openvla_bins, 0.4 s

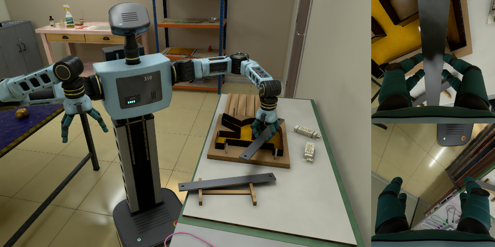R -341 27 928, 3 86 50, 90 -25 37, 112, tips 19 -66 131, 19 66 131, -19 66 131, -19 -66 131. L 344 52 1205, 3 87 50, 79 28 -54, 33, tips 19 25 130, 19 -24 131, -19 -24 131, -19 25 131. Base. Camera 794, -3 -86 -50

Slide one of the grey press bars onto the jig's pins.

128 128 128 128 128 128 255 128 128 128 128 128 128 128 128 128 128 128 128 164 103 170 127 92 108 42 128 128 128 128 128 128 128 128 128 128 128 128 128 128 128
